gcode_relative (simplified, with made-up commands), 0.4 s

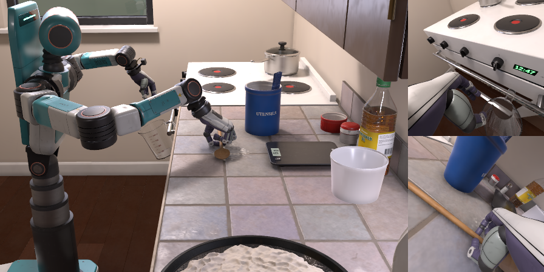R 655 -201 905, 0 0 -100, 100 1 0, 0, tips 18 37 104, 19 58 103, 7 33 78, -8 29 71, -16 30 61. L 353 435 870, 16 -40 -90, -50 -82 27, 34, tips 15 -23 122, 23 -72 123, 6 -72 123, -9 -32 78, -18 -32 70. Camera 619 -1641 1519, -1 93 -37, 100 1 -1

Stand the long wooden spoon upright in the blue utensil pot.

T1 G91 G1 X0.2 Y0.4 Z26.5 A-0.6 B-0.4 C0.0 S0.1
T1 M100 (index) -0.1 -0.9 -0.7
T1 M100 (middle) 0.1 -1.0 -3.6
T1 M100 (ring) 0.1 -1.0 -3.3
T1 M100 (little) -0.6 1.0 -2.3
T2 G91 G1 X0.0 Y0.0 Z0.0 A0.0 B0.0 C0.0 S34.4
